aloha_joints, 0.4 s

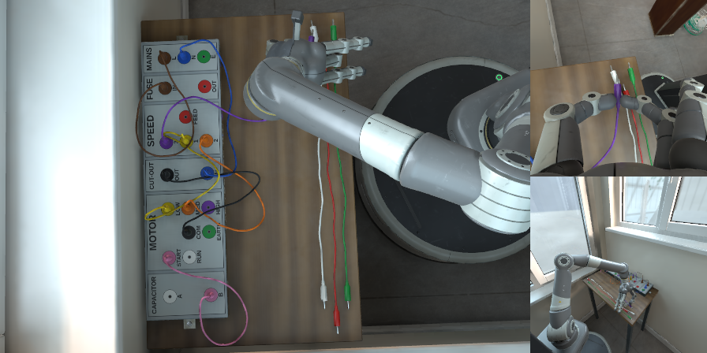R joints -27 35 -72 107 -25 80 151, 369 -329 56, -46 -34 -82, -77 62 17, 5, tips 0 -16 158, 30 108 170, 0 12 160, -30 105 172. Torso joints 506. Base. Camera 614 12 1373, -4 -11 -99, -90 43 -1
[-0.472, 0.604, -1.260, 1.869, -0.429, 1.395, 2.629, 0.03, 0.000, -0.016, 0.158, 0.030, 0.108, 0.170, 0.000, 0.012, 0.160, -0.030, 0.105, 0.172, 0.506, 0.000, 0.000, 0.000]

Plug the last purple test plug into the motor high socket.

[-0.473, 0.604, -1.263, 1.864, -0.435, 1.404, 2.625, 0.00, 0.000, -0.010, 0.155, 0.030, 0.101, 0.173, 0.000, 0.004, 0.155, -0.030, 0.108, 0.170, 0.506, 0.000, 0.000, 0.000]
